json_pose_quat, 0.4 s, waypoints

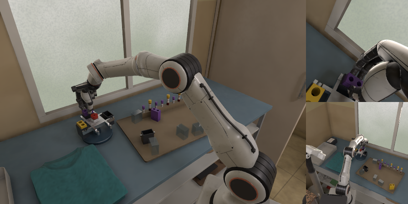R 853 -118 129, 3 0 -100, 96 -28 2, 23, tips 21 43 176, 33 87 178, 9 88 177, -14 60 80, -31 59 72. Base. Camera 121 467 709, 42 -74 -52, -87 -50 1
{"arm": {"position": [0.853, -0.118, 0.129], "rotation": [0.007, 0.800, 0.601, 0.011], "gripper": 0.023, "thumb": [0.021, 0.043, 0.176], "index": [0.033, 0.087, 0.178], "middle": [0.009, 0.088, 0.177], "ring": [-0.014, 0.060, 0.080], "little": [-0.031, 0.059, 0.072]}, "base": [0.000, 0.000, 0.000]}

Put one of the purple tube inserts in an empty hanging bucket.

{"arm": {"position": [0.853, -0.118, 0.123], "rotation": [0.008, 0.800, 0.600, 0.011], "gripper": 0.024, "thumb": [0.021, 0.042, 0.176], "index": [0.033, 0.089, 0.178], "middle": [0.009, 0.089, 0.177], "ring": [-0.014, 0.061, 0.079], "little": [-0.030, 0.059, 0.072]}}
